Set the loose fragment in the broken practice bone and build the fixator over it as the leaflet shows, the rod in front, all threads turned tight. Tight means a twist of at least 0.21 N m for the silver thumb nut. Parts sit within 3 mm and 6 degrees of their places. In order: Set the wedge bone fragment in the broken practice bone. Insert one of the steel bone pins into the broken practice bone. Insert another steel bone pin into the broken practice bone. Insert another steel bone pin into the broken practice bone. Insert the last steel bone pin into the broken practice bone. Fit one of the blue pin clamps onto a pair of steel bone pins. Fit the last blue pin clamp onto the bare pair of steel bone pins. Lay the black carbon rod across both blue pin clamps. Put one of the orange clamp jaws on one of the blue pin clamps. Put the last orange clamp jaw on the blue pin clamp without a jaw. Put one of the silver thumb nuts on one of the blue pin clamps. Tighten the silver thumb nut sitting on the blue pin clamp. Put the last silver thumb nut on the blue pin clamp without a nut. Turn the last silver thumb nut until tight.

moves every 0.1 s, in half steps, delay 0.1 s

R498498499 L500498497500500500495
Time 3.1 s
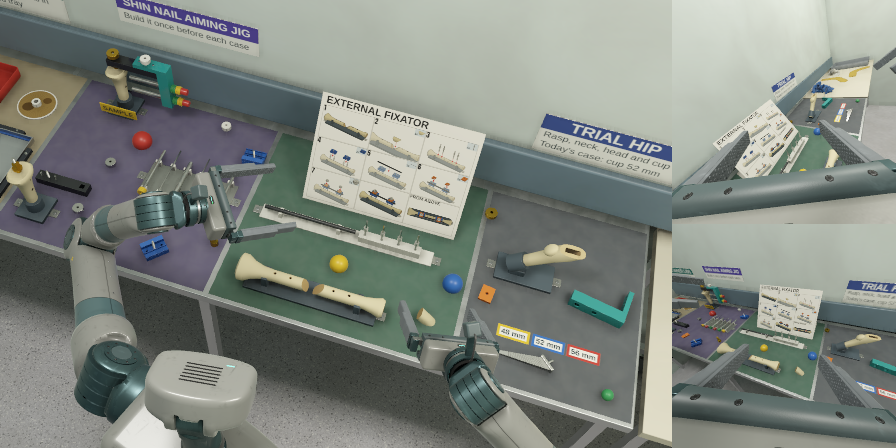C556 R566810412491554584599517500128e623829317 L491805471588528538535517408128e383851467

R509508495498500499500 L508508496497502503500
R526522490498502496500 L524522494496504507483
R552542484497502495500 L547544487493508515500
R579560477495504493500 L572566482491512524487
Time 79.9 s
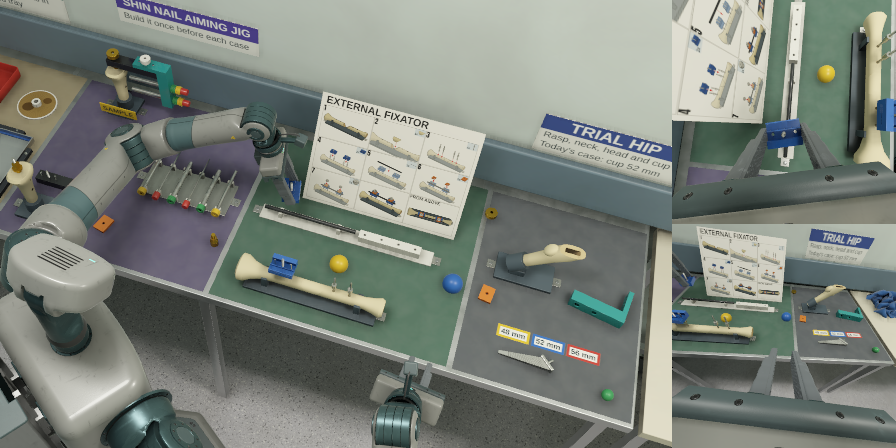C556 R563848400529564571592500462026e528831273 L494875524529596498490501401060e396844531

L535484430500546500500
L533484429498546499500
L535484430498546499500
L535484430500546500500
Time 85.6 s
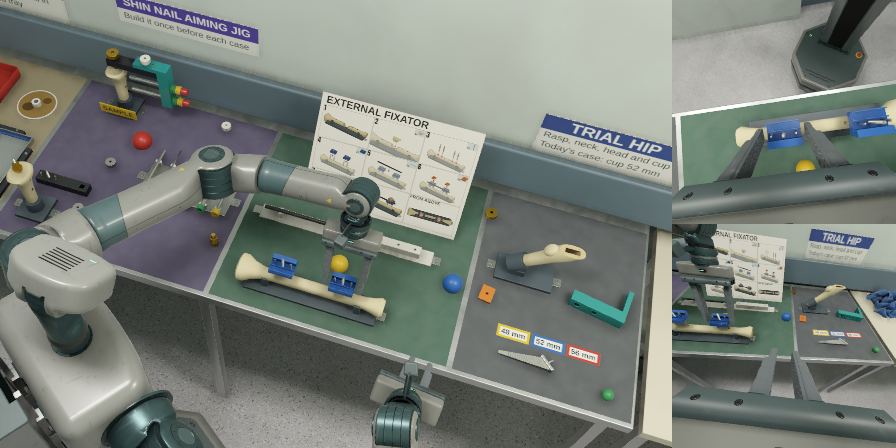C556 R563848400529564571592500462026e528831273 L525880462491596472404500530074e449827502

hold
L496492502
L497482503
L498464506500498500500
L497448510500494500495
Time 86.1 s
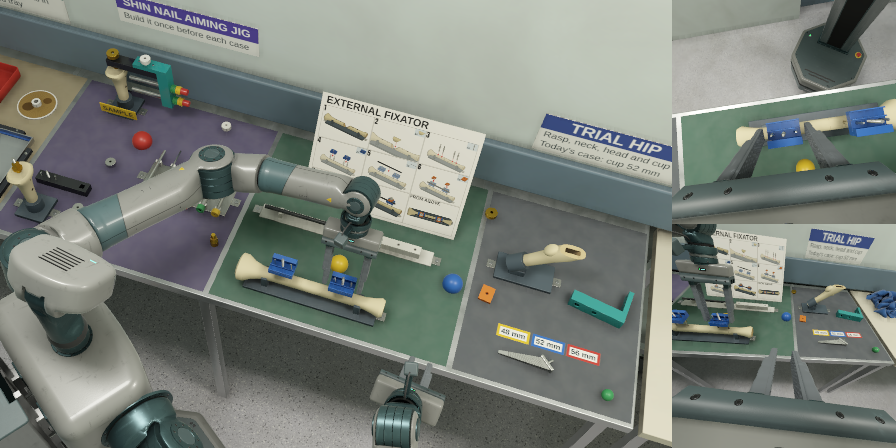C556 R564848400529564571592500462026e528831273 L525879462491596472405500530074e449826502

L494444516496486502500
L489450522492478501492
L486468530489470501500
L481484536486464501492
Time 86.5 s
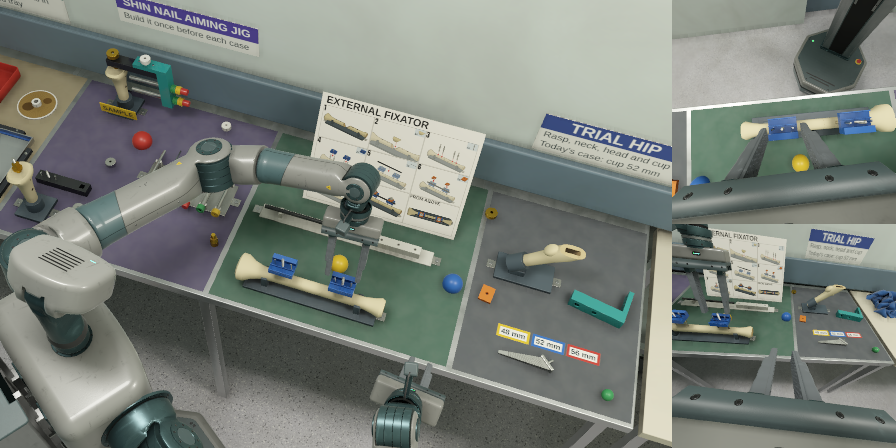C556 R563848400529564571592500462026e528831273 L525871464493595469403500523061e448822504

L477496540486458501500
L473502545484456500493
L472506549484458500500
L471508554484458497492
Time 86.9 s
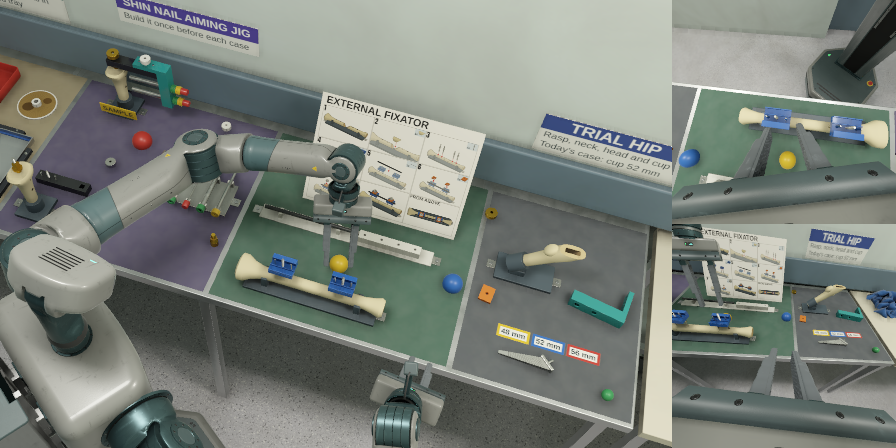C556 R563848400529564571592500462026e528831273 L522869471501592461400500498046e439825513

L470510558484458497500
L470512561485458496493
L468516564485458496500
L469516565485458496493
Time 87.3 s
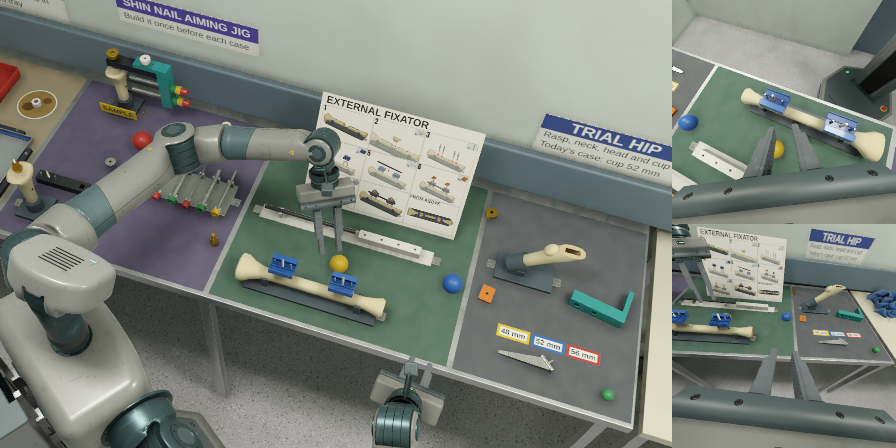C556 R563848400529564571592500462026e528831273 L517871481514588454404500473031e425831522

L468518567487456494500
L468518567487456494500
L468520567486458491500
L469522568488458490500
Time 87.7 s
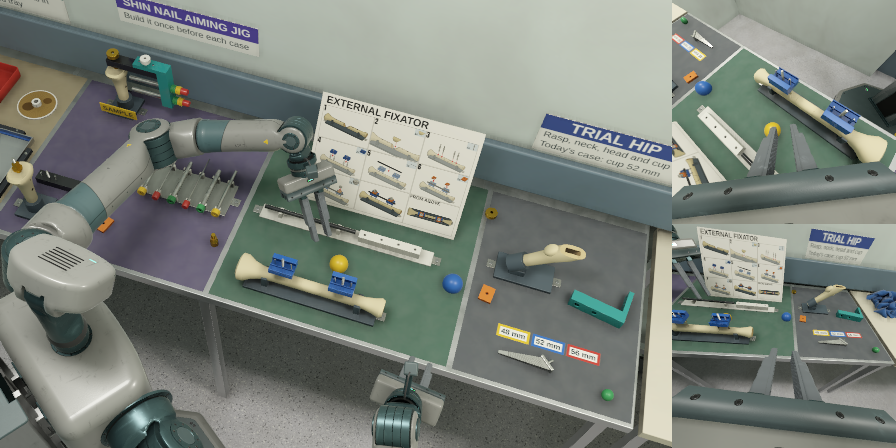C556 R563848400529564571592500462026e528831273 L512874493529583453415500448024e409836528

L469522568488458490500
L471524567491458490500
L473524564491458490500
L474524559492458488500
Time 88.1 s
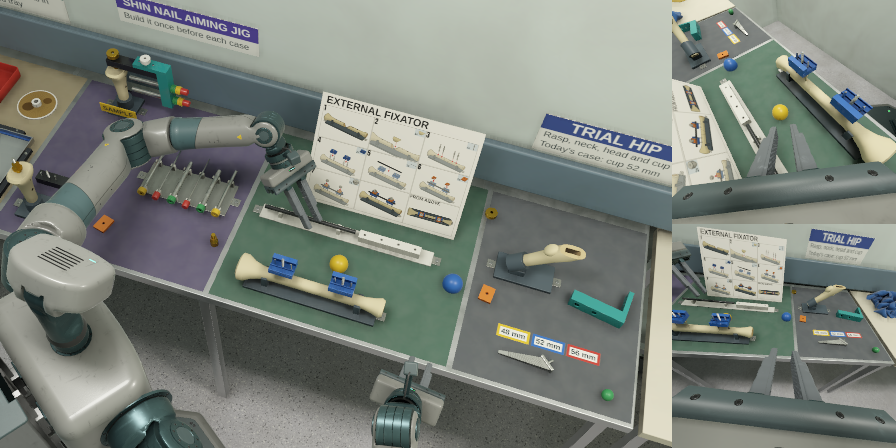C556 R563848400529564571592500462026e528831273 L507879505546578457431500428024e392842532

L477524556492456488500
L478524555493458486500
L482524547493460486500
L485522540495464488500
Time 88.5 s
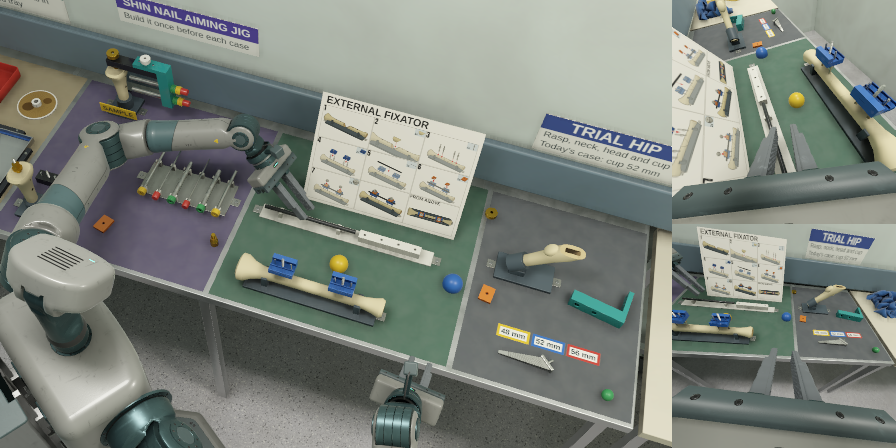C556 R563848400529564571592500462026e528831273 L503883516561572467453500412024e377847533

L490516528495472491500
L493510518498482493500
L495504509
hold
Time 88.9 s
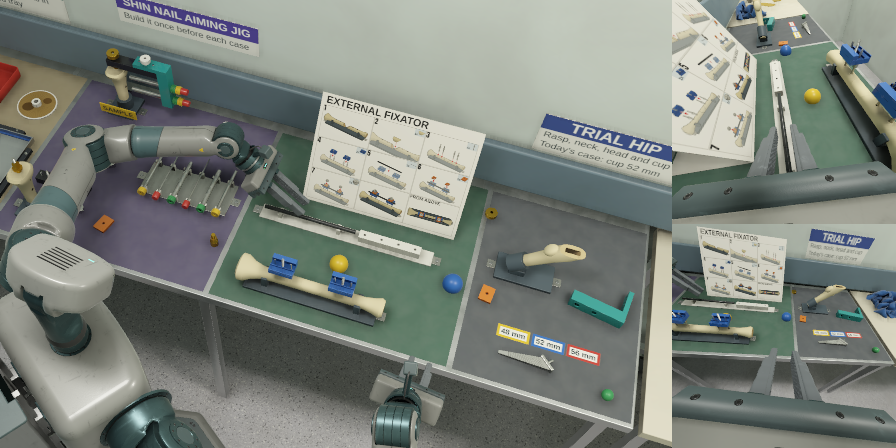C556 R563848400529564571592500462026e528831273 L501887522571567478470500405024e368850532

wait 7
L498500499
hold
hold
L501506498
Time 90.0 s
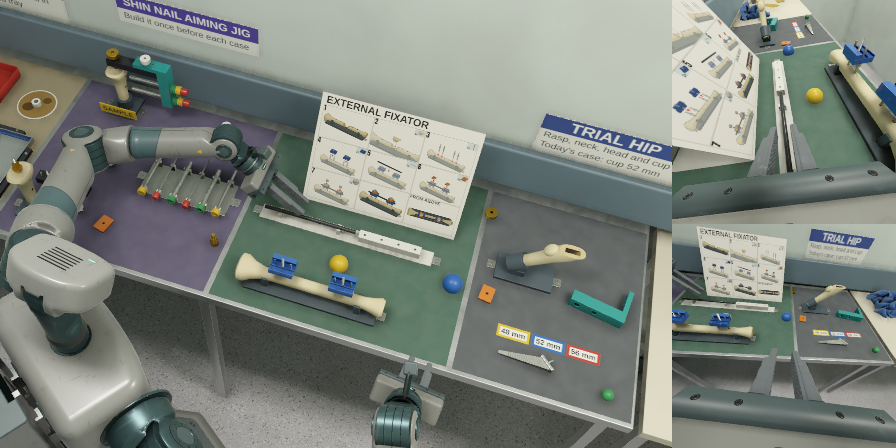C556 R563848400529564571592500462026e528831273 L501887522571567478471500404024e368850532

L505518497
L509534495
L512544495
L511544496
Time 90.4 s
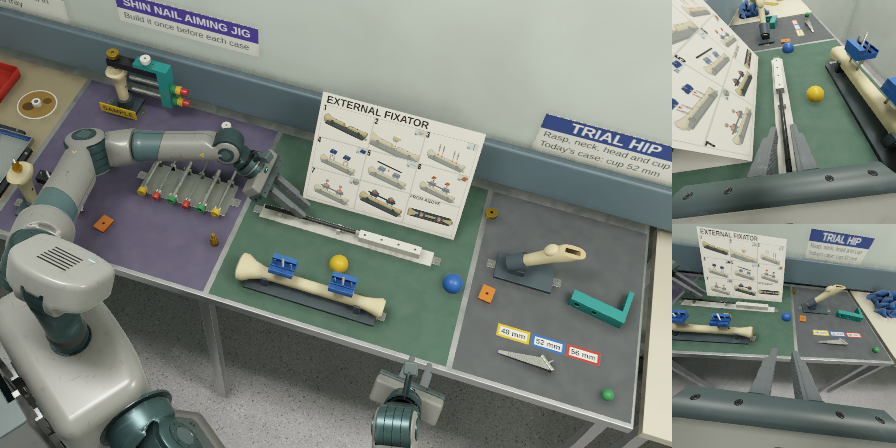C556 R563848400529564571592500462026e528831273 L503892521571567478470500404024e370852531

L507536498
L501526498
L498516499
hold
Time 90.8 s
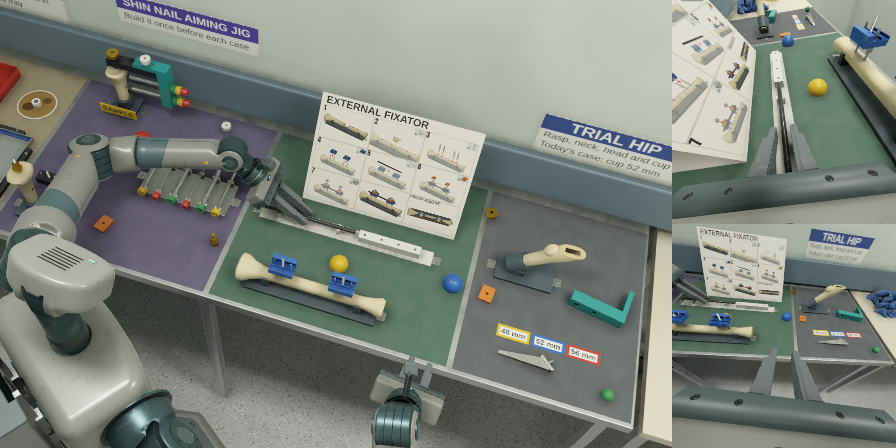C556 R563848400529564571592500462026e528831273 L504898521571567478471500404024e371855530

hold
hold
L498498499500498500476
hold
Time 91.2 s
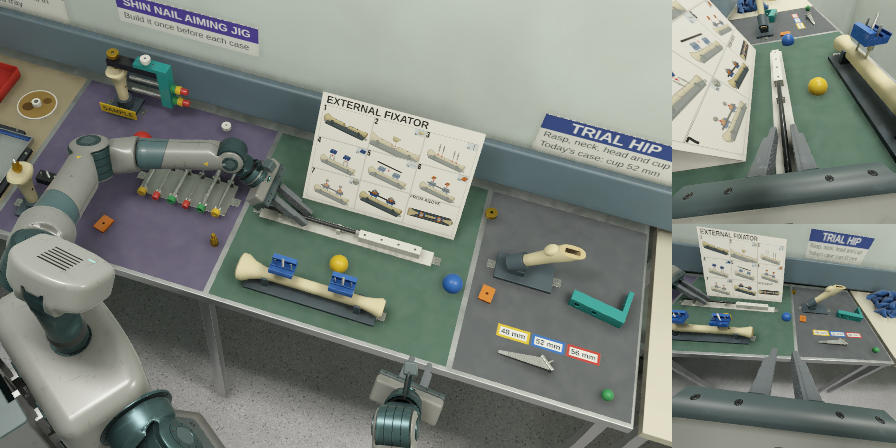C556 R563848400529564571592500462026e528831273 L504898521571567478471500404019e371855530

hold
hold
L497492500
L497480500
L497462500
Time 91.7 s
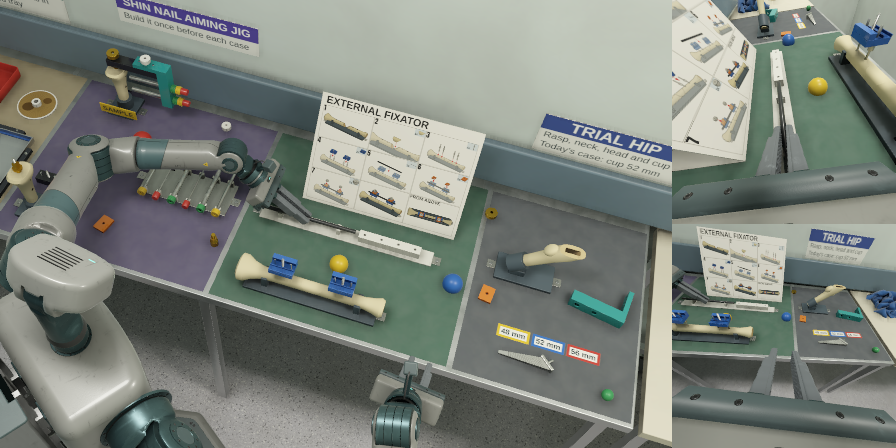C556 R563848400529564571592500462026e528831273 L504898521571567478471500404009e371855530

L498444499
L498436499
L498438499
L497454500
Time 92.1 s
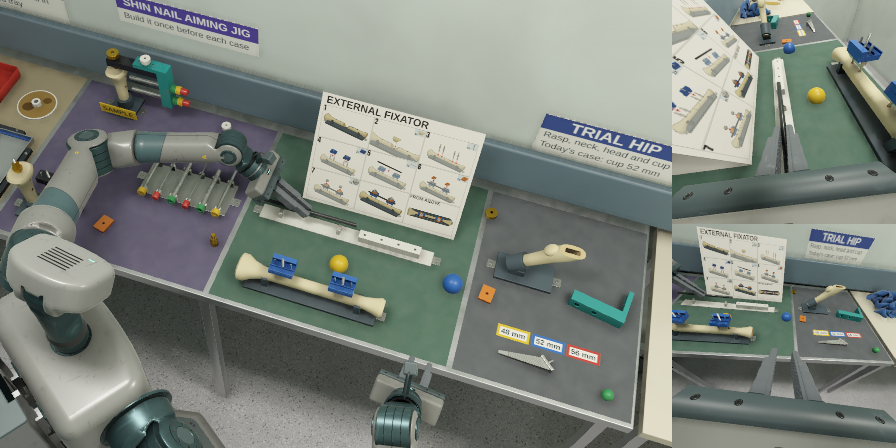C556 R563848400529564571592500462026e528831273 L504889521572567479472500404010e371852532

L497474500
hold
hold
hold
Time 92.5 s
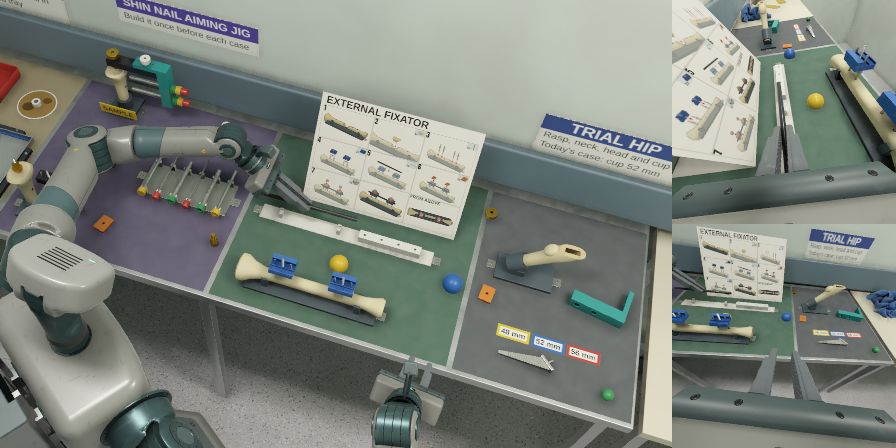C556 R563848400529564571592500462026e528831273 L504885521571567479471500404010e371850532

L499484476
L498468452
L501450420
L501444399
L502444382498502499500
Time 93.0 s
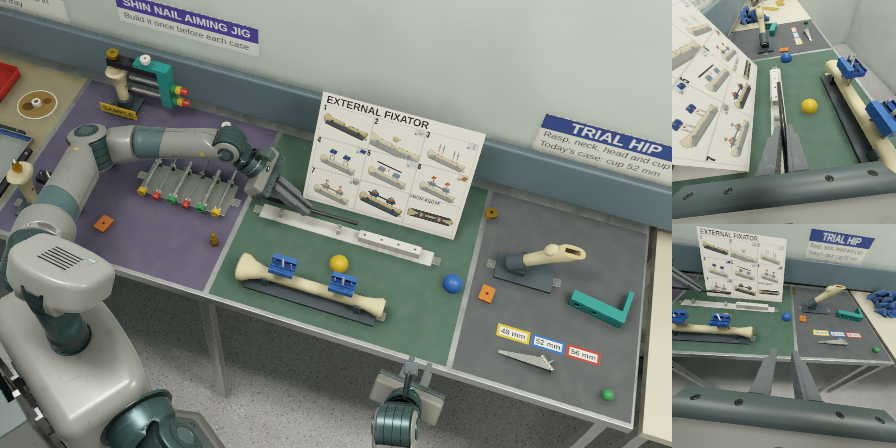C556 R563848400529564571592500462026e528831273 L504880514572567479472500404010e372848533

L501450376e538492501
L502456372
L501462371
L499470369
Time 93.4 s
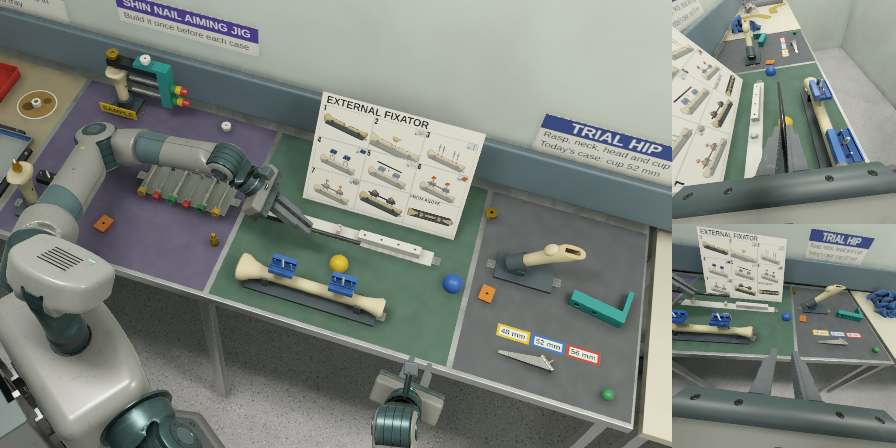C556 R563848400529564571592500462026e528831273 L504871493572566479471500404010e378847533

L500480375
L499494395
L500506419
L498516452
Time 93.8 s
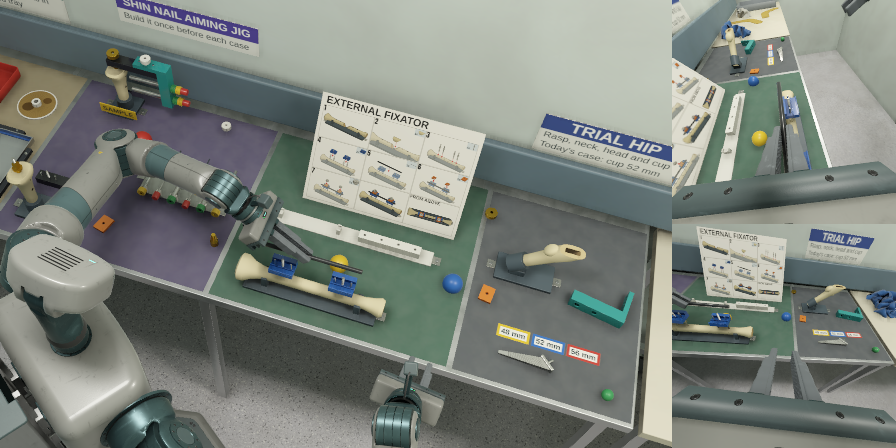C556 R563848400529564571592500462026e528831273 L505868471572566478471500404010e389850530

L496518476
hold
L497504497
hold
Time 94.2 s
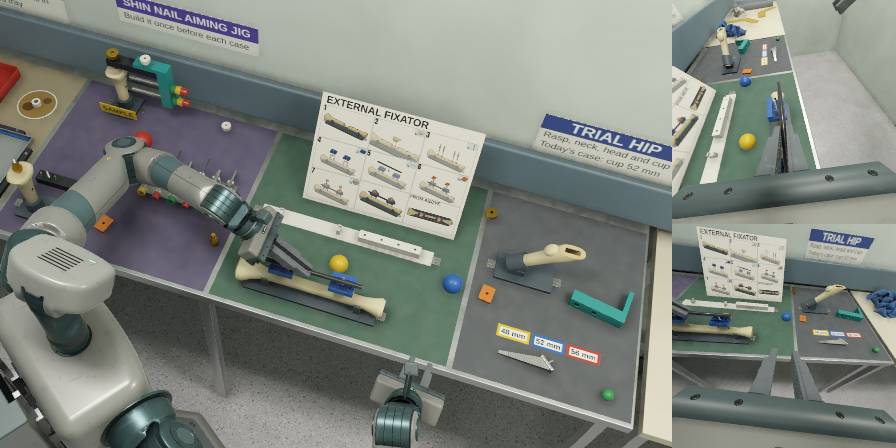C556 R563848400529564571592500462026e528831273 L505871465572566478471500404010e393853528

hold
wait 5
L496498502
hold
hold
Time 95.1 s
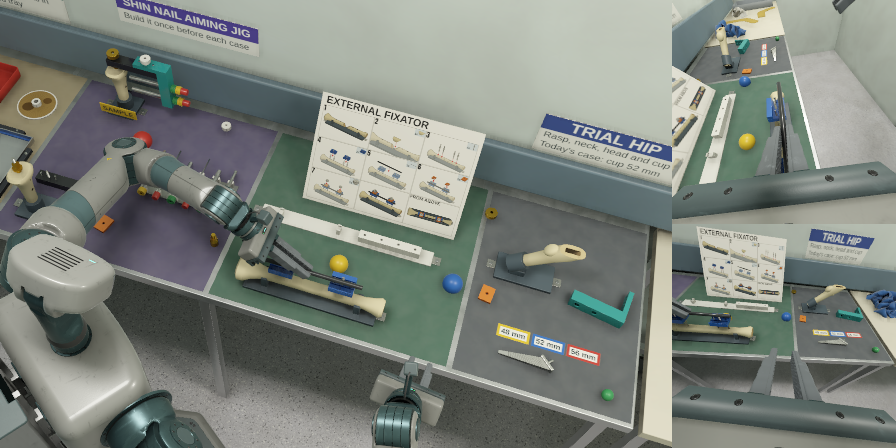C556 R563848400529564571592500462026e528831273 L505871465572566478471500404010e393854528

hold
L499500502
L499502502
L499506502
L497508500
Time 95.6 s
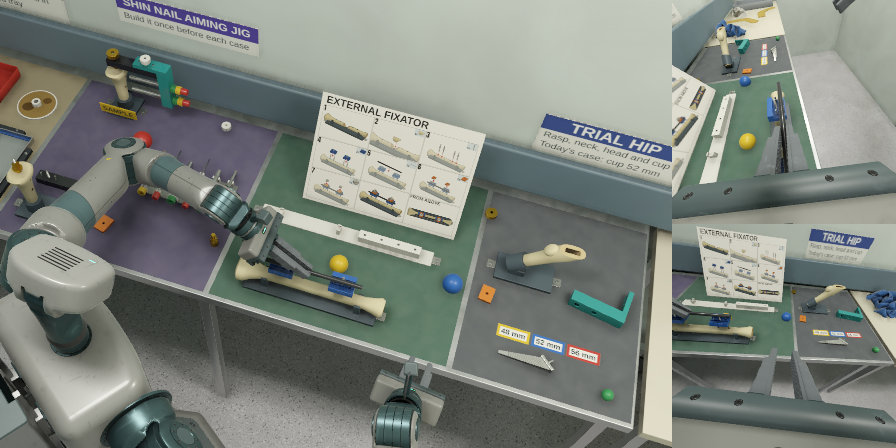C556 R563848400529564571592500462026e528831273 L505871465572566478471500404010e392854528

L497514500
L497520500
L498524499
L498526499
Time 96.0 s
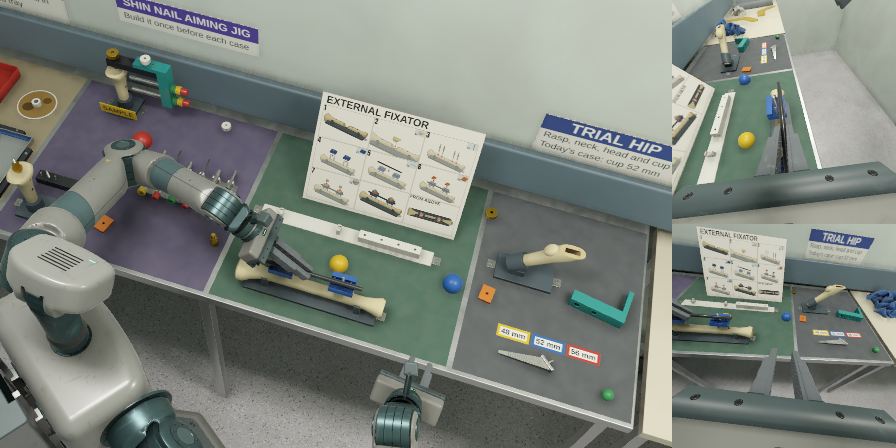C556 R563848400529564571592500462026e528831273 L505874465572566478471500404010e392855528

L497520500
L497514500
L497506500
L497502500502498501500
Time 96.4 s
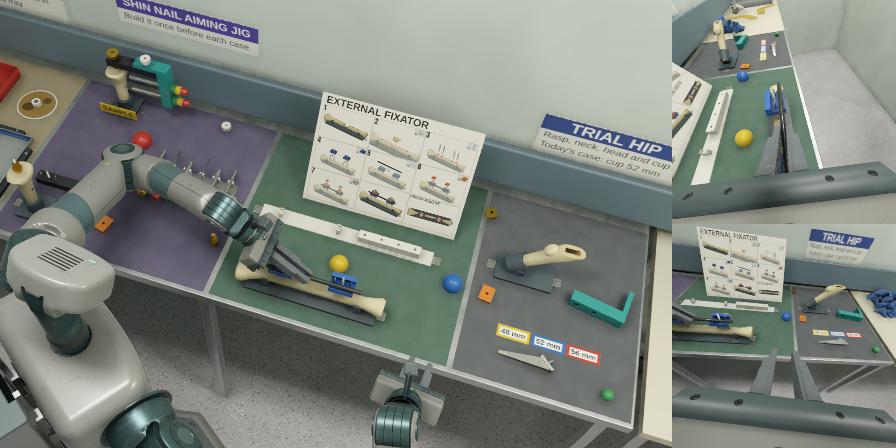C556 R563848400529564571592500462026e528831273 L505878465572566478471500404010e390858527

hold
hold
hold
L497498500500500500515
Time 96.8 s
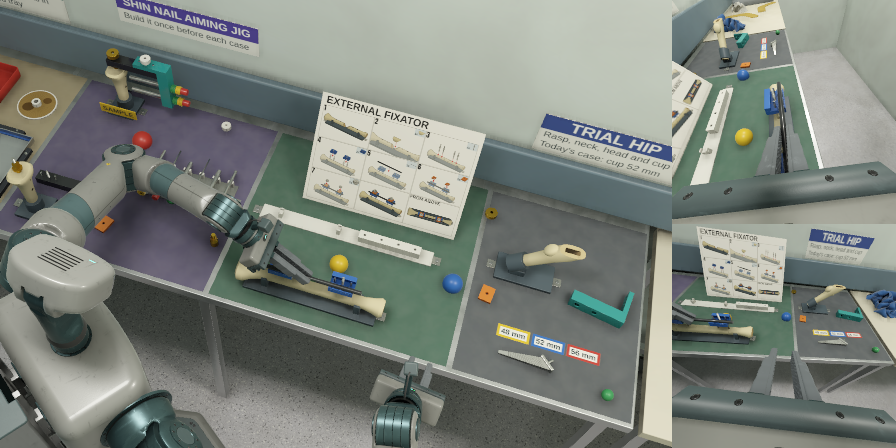C556 R563848400529564571592500462026e528831273 L505878465571567479472500404010e391858527

hold
hold
hold
R499498502500500500503 L497496500
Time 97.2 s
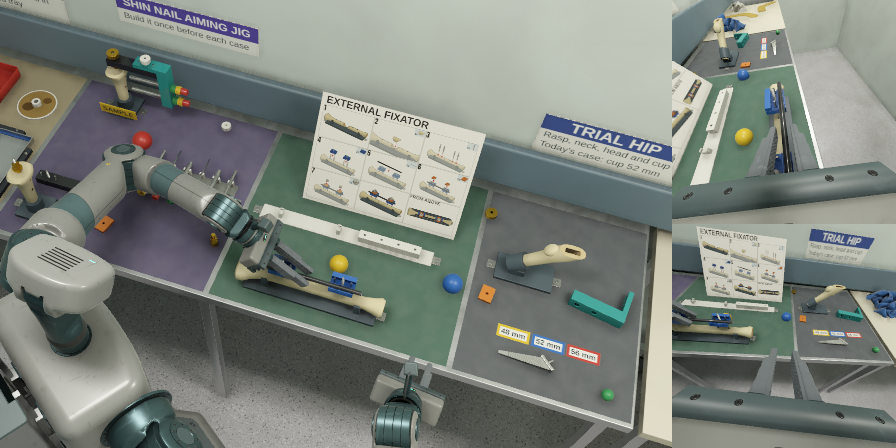C556 R563848400529564571592500462026e528831273 L505878465571567479472500404025e391858527

R507506514 L494490501e498488506
R518514528500500500505 L490480502
R536530553 L482462509
R552542572500502500506 L473444517498498499500
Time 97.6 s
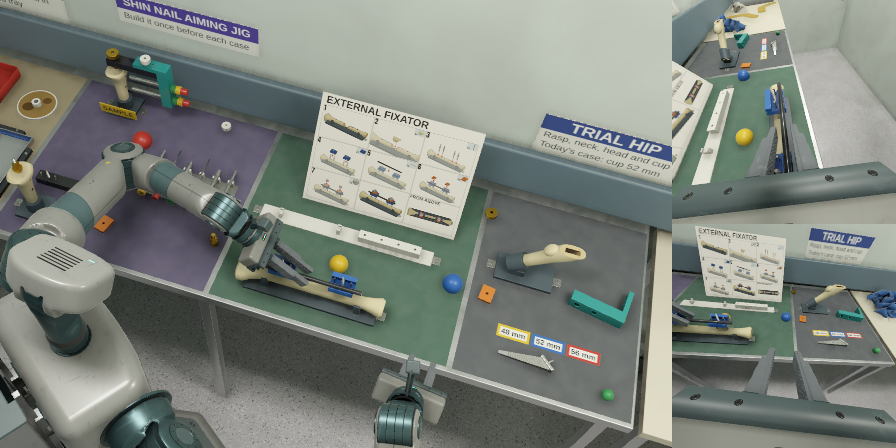C556 R565849402529564571592500462034e530834276 L504877465571567479472500404025e391856527

R562550588 L459430536500492497500
R565554593498502499506 L447426557500486497500
R569554596 L435432578501482498500
R569554596500502497505 L429440592500480500500e406444529
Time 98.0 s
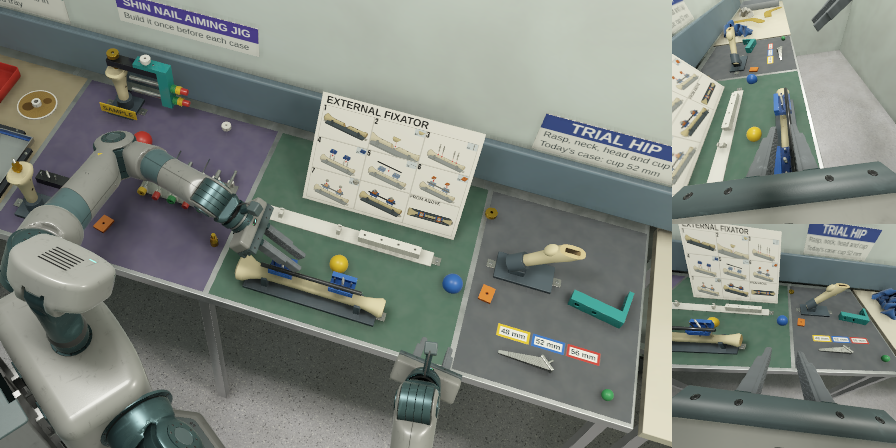C556 R576857416529565570592501461046e536847293 L499866471573566482476500403025e385850531

R570556597 L426450602500480500500
R571556596 L425456606498480499500
R571556596 L422458609500482497500
R571556596498504499500 L421462608500482497500
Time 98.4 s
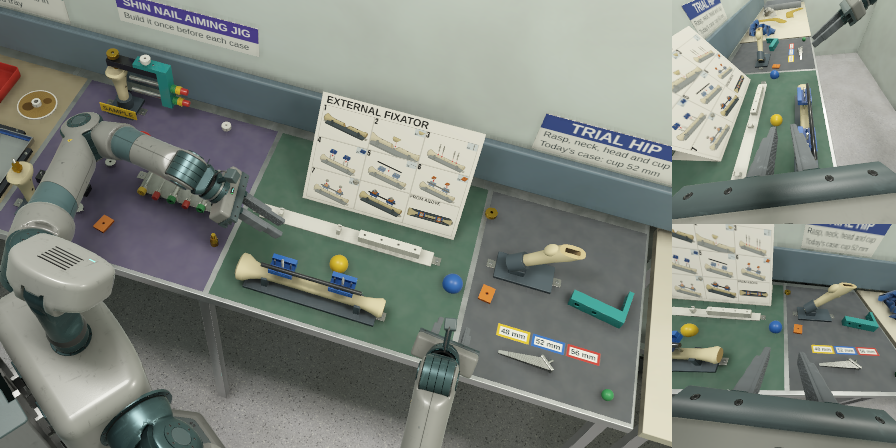C556 R589868433529565570592500461051e540856312 L486857488575566491488500401025e367840535

R571554596 L421466608500482500500
R573556594501504498503 L421468608500482500500e382448485
R574556593 L422472609500480500500e386446481
R572554591501504498500 L421474608501480498500
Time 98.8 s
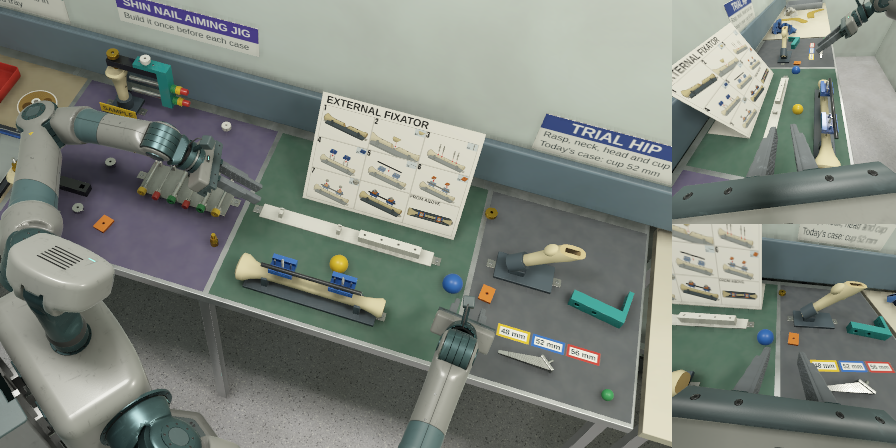C556 R601878451530565569592500460054e542859333 L472851508576565499499500400025e344832534

R564548582 L422480607501478498500
R553540568 L426486602501478498500
R538526545 L439494582501480498500
R524514525 L456498559501484498500
